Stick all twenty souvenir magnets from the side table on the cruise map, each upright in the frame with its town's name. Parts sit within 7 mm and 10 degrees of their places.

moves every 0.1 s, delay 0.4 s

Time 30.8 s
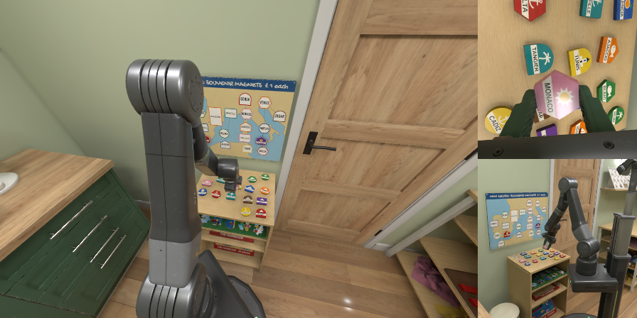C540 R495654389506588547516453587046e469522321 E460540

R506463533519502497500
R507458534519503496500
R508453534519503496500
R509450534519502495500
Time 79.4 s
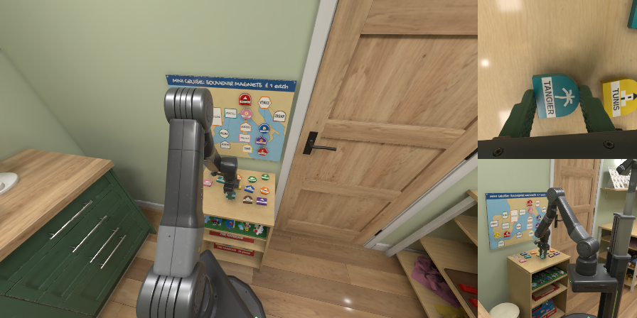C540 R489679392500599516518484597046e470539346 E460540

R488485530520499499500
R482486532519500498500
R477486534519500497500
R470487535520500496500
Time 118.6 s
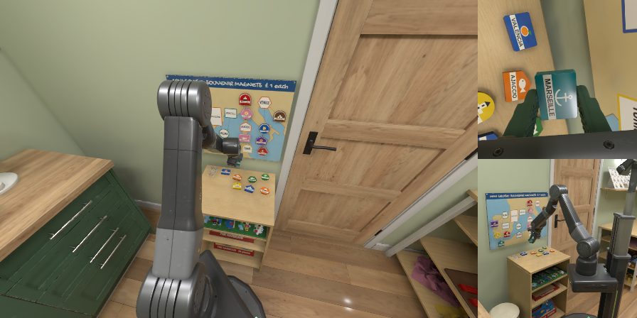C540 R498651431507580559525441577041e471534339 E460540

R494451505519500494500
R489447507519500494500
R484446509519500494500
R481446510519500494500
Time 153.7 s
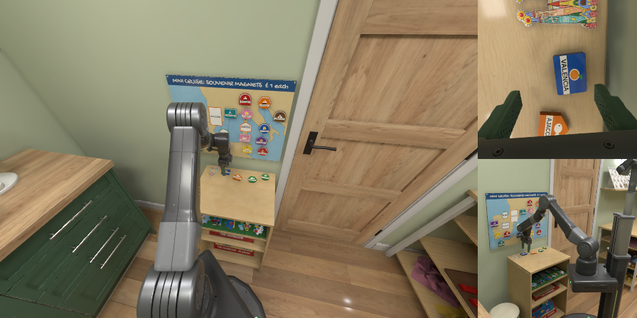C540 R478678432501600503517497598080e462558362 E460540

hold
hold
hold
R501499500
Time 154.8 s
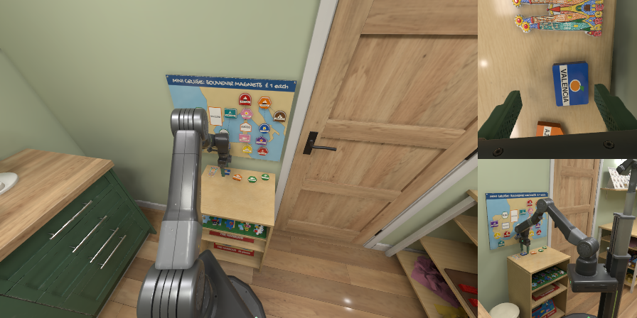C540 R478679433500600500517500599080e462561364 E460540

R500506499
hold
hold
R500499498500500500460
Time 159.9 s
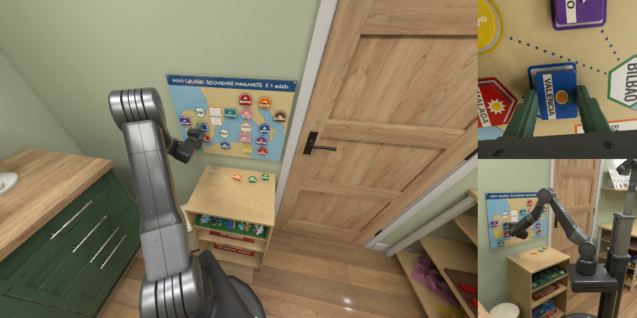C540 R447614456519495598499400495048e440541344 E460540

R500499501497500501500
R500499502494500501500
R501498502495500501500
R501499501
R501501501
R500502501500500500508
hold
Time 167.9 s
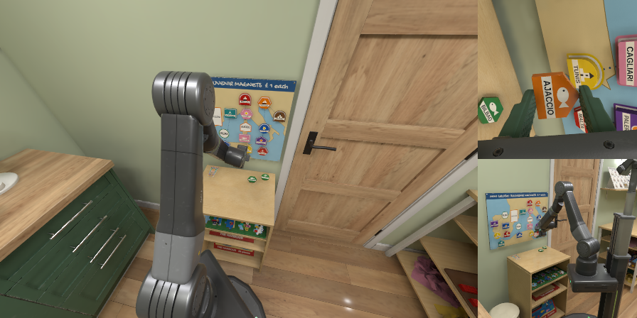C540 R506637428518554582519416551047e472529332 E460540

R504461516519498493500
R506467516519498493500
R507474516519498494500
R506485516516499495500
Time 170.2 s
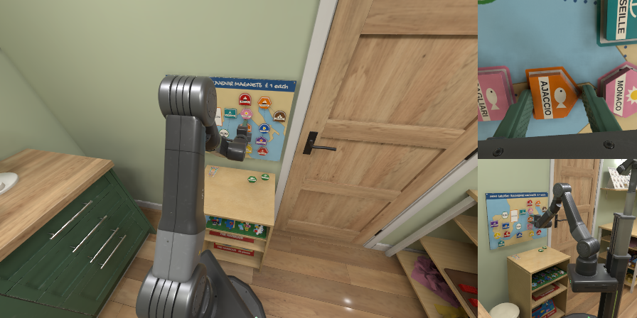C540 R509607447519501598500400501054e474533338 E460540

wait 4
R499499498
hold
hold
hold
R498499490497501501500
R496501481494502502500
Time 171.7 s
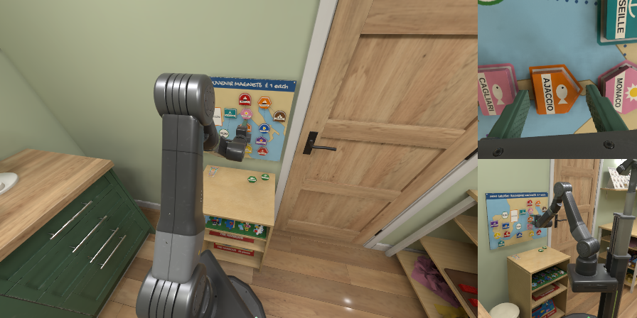C540 R508608442521507598502400507062e472529333 E460540

R503543483481501505500
R504545485481500505500
R505546486480498504500
R506546487480497503500
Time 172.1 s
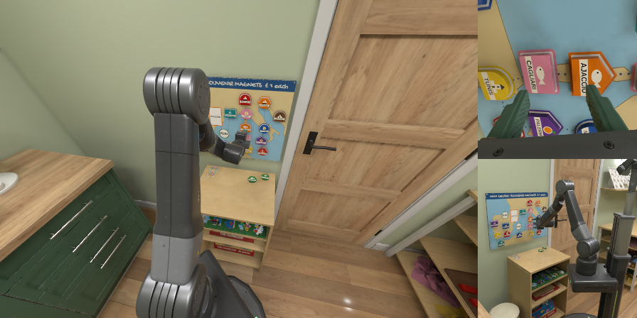C540 R508621434524530592508405529057e471528330 E460540

R508544489481496503500
R509541492481496503500
R510538494481497503500
R511534496481498502500
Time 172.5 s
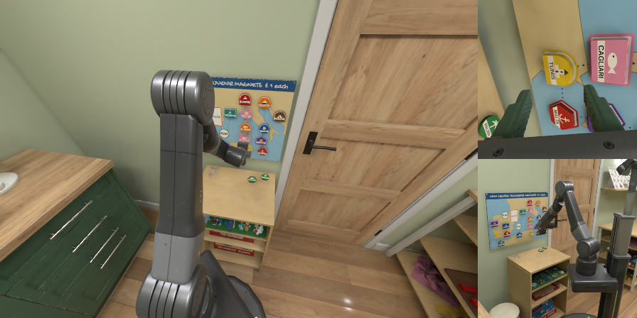C540 R510641428520557580513418555057e475531335 E460540

R511531497481498502500
R511528497481499502500
R509525497481500503500
R507521497480500503500
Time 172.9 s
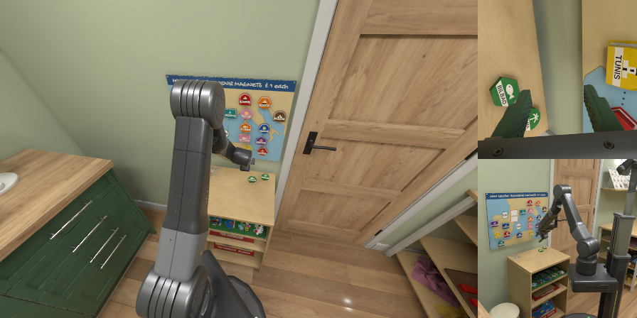C540 R514658425513578562513437577057e479538343 E460540

R506519497481500504500
R504516495481500505500
R503514493481499505500
R501510492483499504500
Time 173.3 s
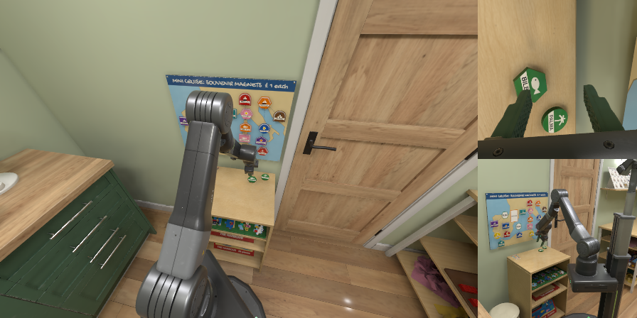C540 R519670424510592537513462591057e483547351 E460540

R500508492487500504500
R500503494492500503500
R500501497
hold
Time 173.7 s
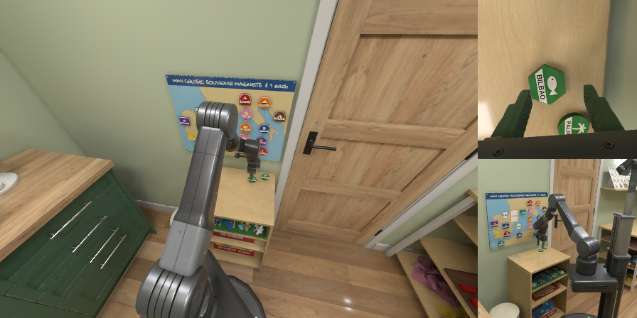C540 R520677422503599510514490598057e486556358 E460540

hold
R500507500
R500514500
R500516499
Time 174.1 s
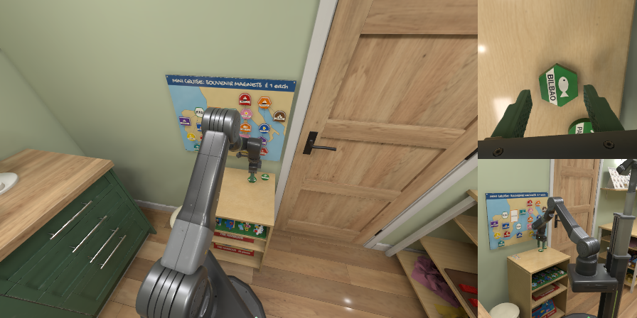C540 R520679421500600500514500599057e487559360 E460540

R500511499
R500505499
hold
hold
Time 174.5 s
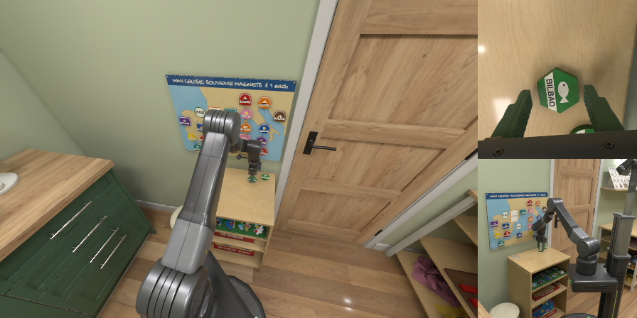C540 R520684421500600500514501599057e487562361 E460540

R500499499500500500460
R500499499500500500460
R500499499501500500460
hold
R500499499500500500460
R499499499500500500490
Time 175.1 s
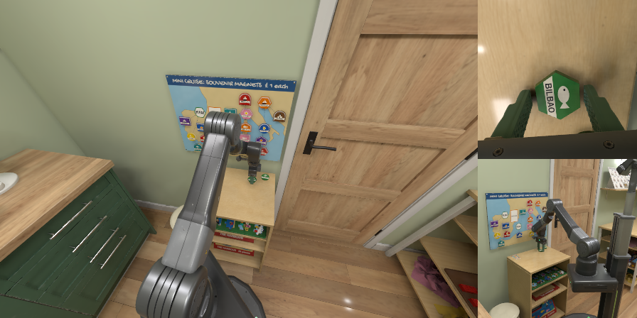C540 R521686421500600500514500599057e488563362 E460540

R499499499500500499490
R500499499500500499490
R500499499500500500500
hold
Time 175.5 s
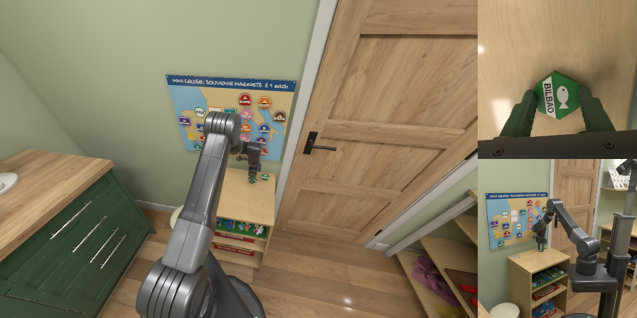C540 R521686421500600500514500599046e488563362 E460540

hold
hold
hold
R500491499505499500500
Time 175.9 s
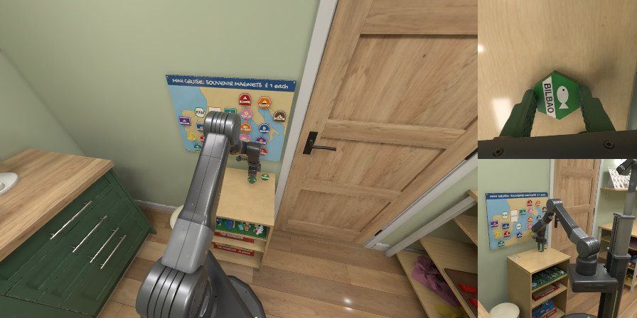C540 R521686421500600500514500599046e487563362 E460540

R498481500510499500500
R490472505515499500500
R480469511518499500500
R470467514520499500500
R463465513520499501500
R458463512520499501500
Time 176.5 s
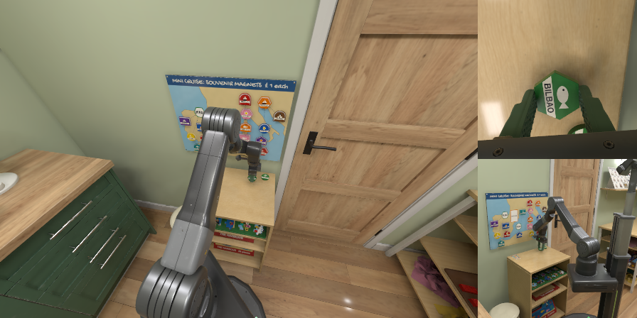C540 R518677423500599517513484598046e486555357 E460540

R456463510520499500500
R455463508520499500500
R454463507520499500500
R455461507520499500500
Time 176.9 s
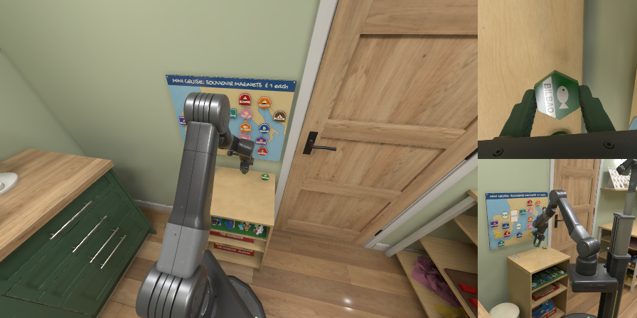C540 R504665428499591541512459590046e477542347 E460540

R457460507520500499500
R460457510520500499500
R462455513520500499500
R465452517519501498500
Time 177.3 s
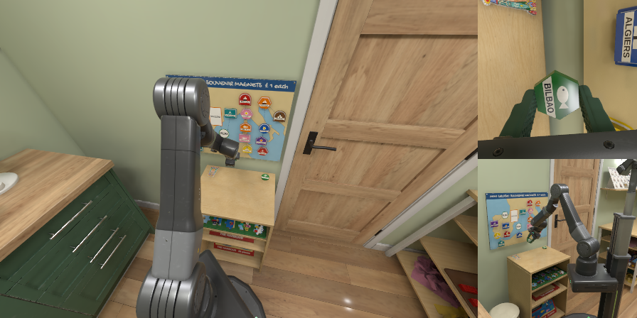C540 R485649432499575566511434575046e467532337 E460540

R467449519519502497500
R469449519519503496500
R470449518520504496500
R470450518519504496500
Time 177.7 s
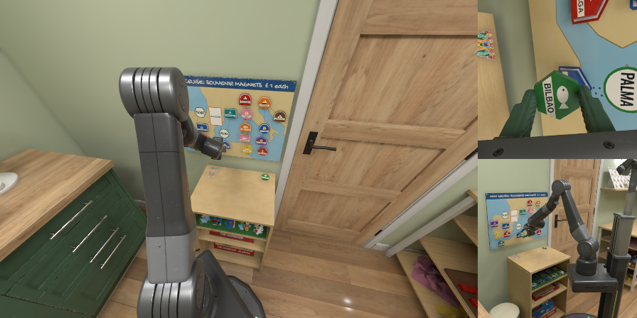C540 R468627439502550587509413549046e459527329 E460540

R470450518519504496500
R470450517519505496500
R472454517518505495500
R484470517516505496500
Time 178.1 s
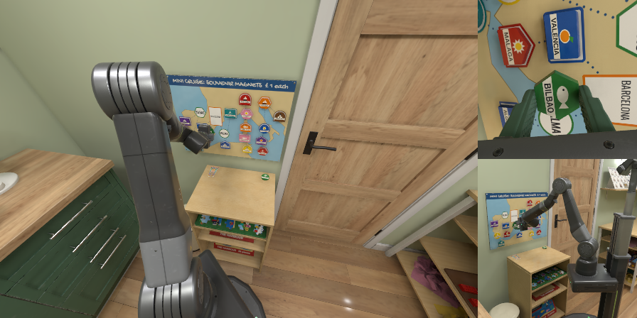C540 R456609446509527596506404526046e453525325 E460540

R496489515512504497510
R502499509507502498507
hold
hold
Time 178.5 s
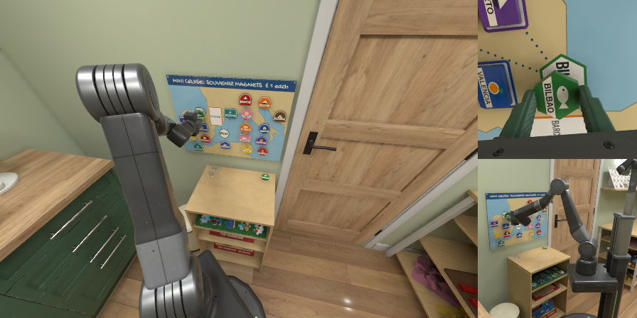C540 R446591455518499598500400499046e446527327 E460540

R500499498
hold
hold
hold
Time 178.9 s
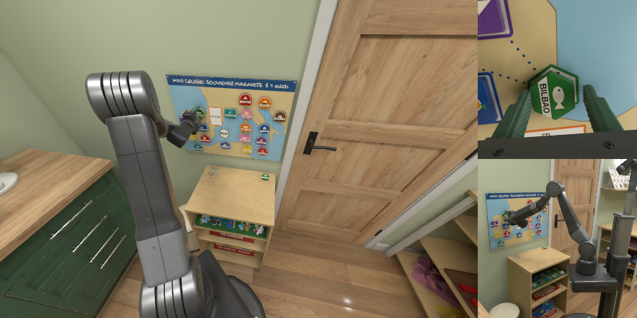C540 R446591456519495598499400495053e445529331 E460540

hold
R501499500497501501500
R501499502494500501500
R501498502495500501500
R501499501
R500500501499500500500
R500501502500500500508
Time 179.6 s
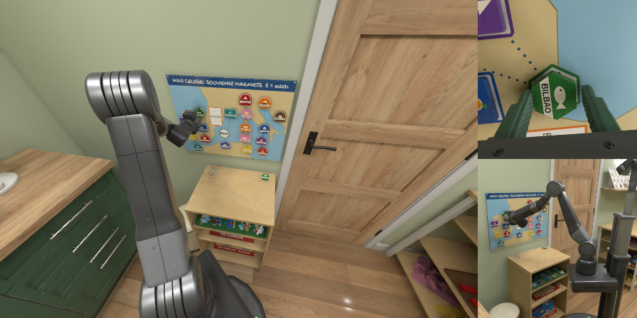C540 R446591457519499598500400499053e446529330 E460540

R501500500500500500500
hold
hold
hold
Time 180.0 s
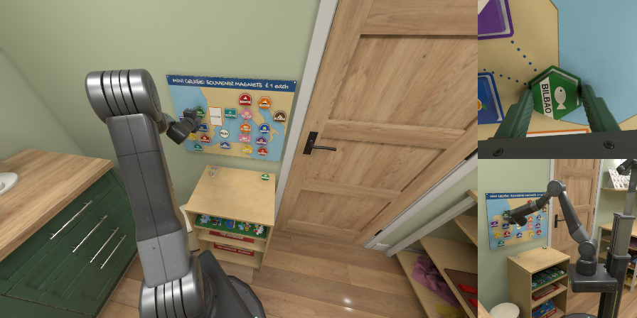C540 R447592458519502598500400501053e446529330 E460540

hold
R498499490497496500500
R499502481494493500500
R513514475489493500500
R528530475485494500531
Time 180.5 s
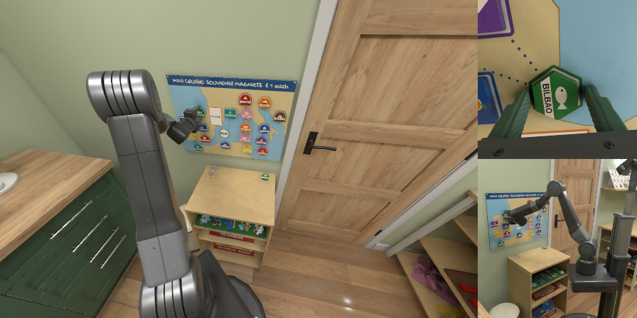C540 R447592458519502598500400502061e446529330 E460540

R537538476483495501500
R538539476482495502500
R538539477481496502500
R539539478480496501500
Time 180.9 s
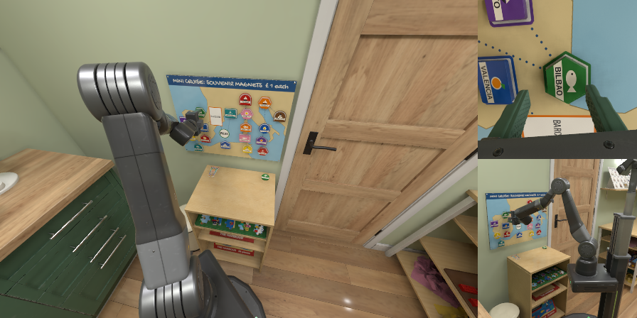C540 R454600448509520598499402520061e451524324 E460540

R539539480481496502500
R541540481481497502500
R542540482481498502500
R543539483480499502500
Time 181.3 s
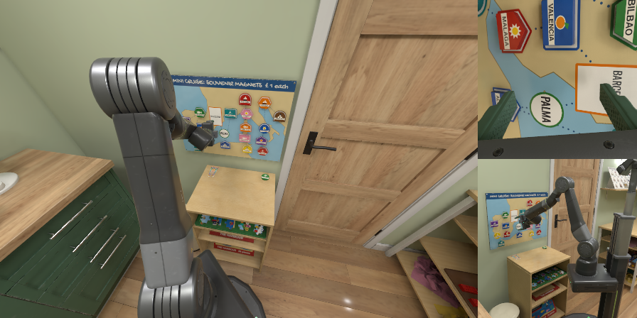C540 R468615440502543590499410543092e460523322 E460540

R543539483480500502500
R543538484480501502500
R543537485481501502500
R543537485481501502500
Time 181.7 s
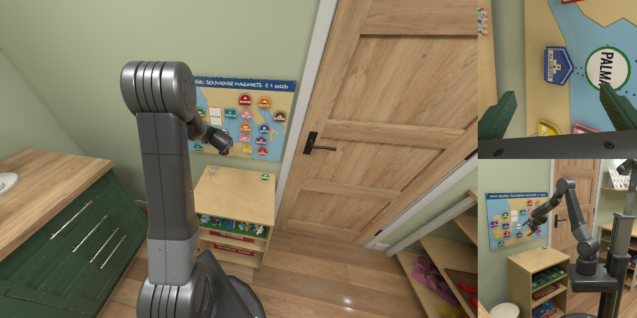C540 R488634433497570572500428570092e468526327 E460540

R543537486481501502500
R543536487481502501500
R543536487481503500500
R543536488481503500500
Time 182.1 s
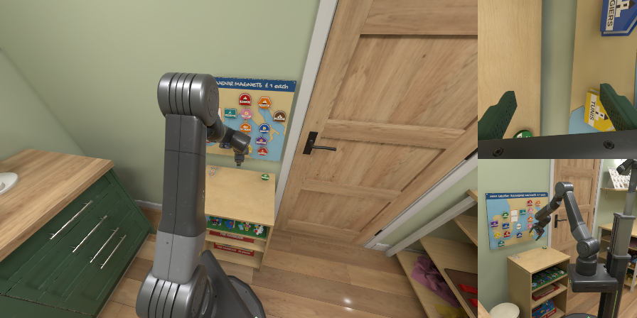C540 R504649427495585552503448585092e478533337 E460540

R543536489481504499500
R542535490481504498500
R537529495484504497500
R530522499488504497500
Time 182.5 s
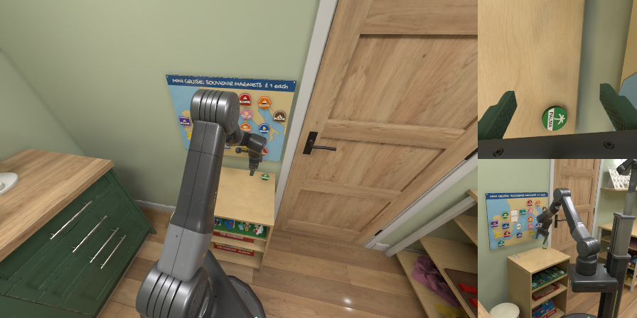C540 R523665422495597526507475596092e489546348 E460540

R517512500493502498500
hold
hold
hold
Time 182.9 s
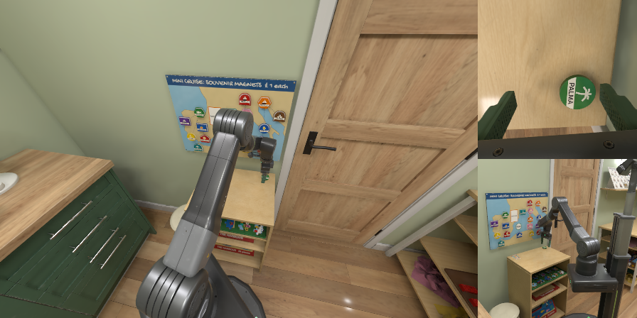C540 R540679420499600501513500599092e497562358 E460540

hold
hold
R500507504
R501515507
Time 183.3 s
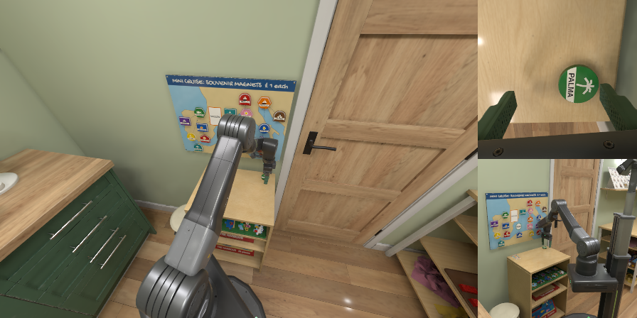C540 R541679420500600500513500599092e498564359 E460540

R501517506
R500512502
R499505499
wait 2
R500499499501500500460
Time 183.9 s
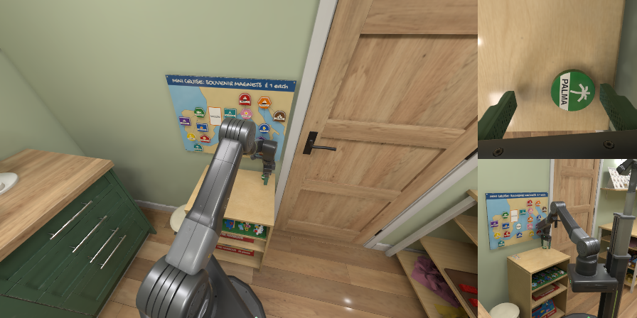C540 R541685422500600500513500599092e499570362 E460540

R500499499500500500460
R500499499500500500460
hold
hold
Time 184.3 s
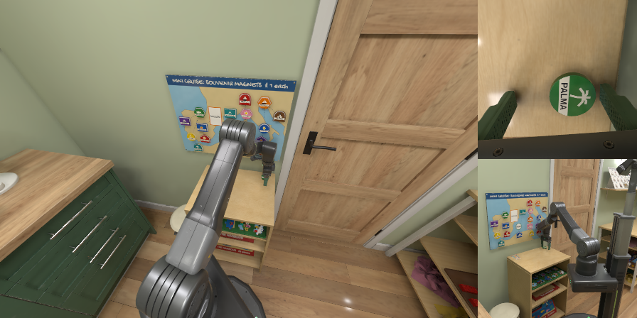C540 R541686422500600500513500599092e499570362 E460540

R500499499500500500460
R500499499500500500460
R500499499500500500460
R499499499500500500490
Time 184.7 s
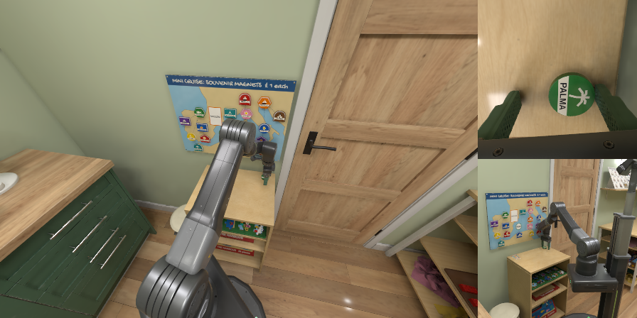C540 R541686422500600500513500599052e499570362 E460540

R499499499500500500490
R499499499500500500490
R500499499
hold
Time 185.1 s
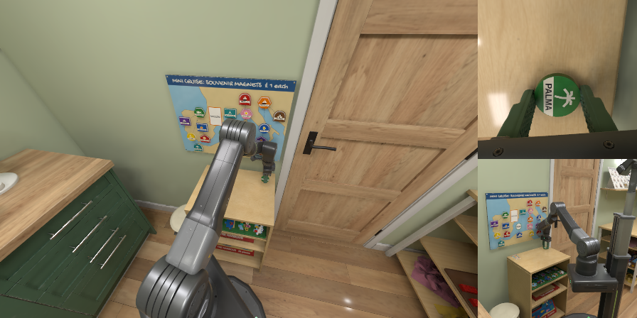C540 R541686422500600500513500599049e499570362 E460540

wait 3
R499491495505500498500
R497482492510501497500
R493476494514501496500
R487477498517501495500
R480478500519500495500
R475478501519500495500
